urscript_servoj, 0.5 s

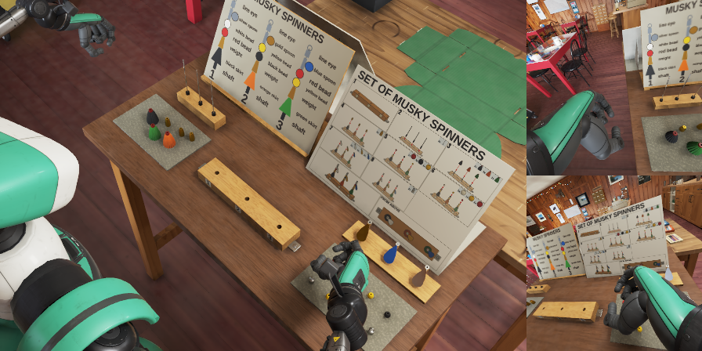R joints 61 88 -77 110 -44 17 -173, 490 -264 154, 12 81 -58, 99 -15 1, 11, tips 18 28 106, 18 65 107, 6 43 74, -10 40 66, -22 39 60. L joints 21 81 -14 78 98 -52 11, 514 540 165, 12 -39 -91, -95 -32 2, 10, tips 17 -29 106, 18 -64 108, 6 -44 74, -9 -40 65, -21 -39 59. Torso joints 312. Base. Camera -10 -590 1181, 42 43 -80, 72 -69 1
servoj([1.0717, 1.5347, -1.3503, 1.9251, -0.7736, 0.2950, -3.0195]) # right
rq_move(225) # right
set_thumb([0.018, 0.028, 0.106]) # right
set_index([0.018, 0.065, 0.107]) # right
set_middle([0.006, 0.043, 0.074]) # right
set_ring([-0.010, 0.040, 0.066]) # right
set_little([-0.022, 0.039, 0.060]) # right
servoj([0.3701, 1.4197, -0.2487, 1.3553, 1.7160, -0.9157, 0.1988]) # left
rq_move(229) # left
set_thumb([0.017, -0.029, 0.106]) # left
set_index([0.018, -0.064, 0.108]) # left
set_middle([0.006, -0.044, 0.074]) # left
set_ring([-0.009, -0.040, 0.065]) # left
set_little([-0.021, -0.039, 0.059]) # left
set_torso([0.312])
set_base([0.000, 0.000, 0.0000])

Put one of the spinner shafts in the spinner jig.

rq_move(226) # right
set_index([0.018, 0.064, 0.108]) # right
set_middle([0.006, 0.043, 0.075]) # right
set_ring([-0.010, 0.040, 0.067]) # right
set_little([-0.021, 0.039, 0.060]) # right
servoj([0.7094, 1.1675, -0.3957, 1.3238, 1.4357, -1.0718, 0.2503]) # left
set_index([0.017, -0.064, 0.107]) # left
set_middle([0.006, -0.044, 0.075]) # left
set_base([0.000, 0.000, -0.0002])
